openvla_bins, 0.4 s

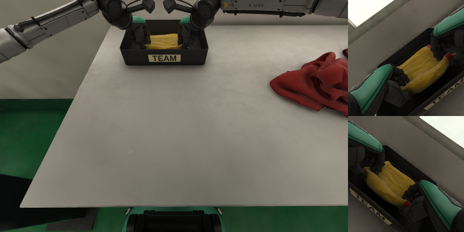R 32 -270 537, -15 50 85, -17 -86 48, 22, tips 16 28 125, 21 65 126, 4 65 125, -13 64 122, -29 67 110. L -111 -274 540, 14 49 86, -13 87 -47, 21, tips 14 -28 124, 22 -64 126, 4 -64 125, -12 -64 123, -29 -67 111. Base. Head 0 41. Camera 1148, 0 -54 -84

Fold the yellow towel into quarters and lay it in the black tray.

129 127 125 128 128 128 84 128 128 128 128 127 127 128 130 128 128 129 128 128 128 127 128 127 126 128 128 128 89 128 127 128 127 127 128 128 128 128 128 129 127 129 128 127 128 128 128 128 128
